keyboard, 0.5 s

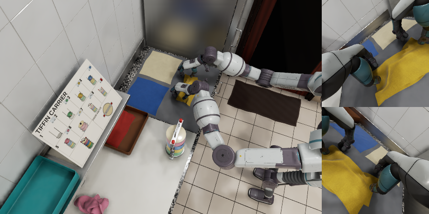R 191 1484 1155, -6 100 2, -99 -6 16, 44, tips 21 26 153, 30 90 155, 6 90 154. L 136 1488 978, -6 100 3, 86 7 -51, 37, tips 21 -30 153, 30 -86 155, 6 -87 154. Base. Camera 1519, 0 86 51, 100 0 0

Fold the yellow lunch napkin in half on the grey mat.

R> d1 f7 w2 k1 l3 L> a2 f7 s1 k1 q1 l3
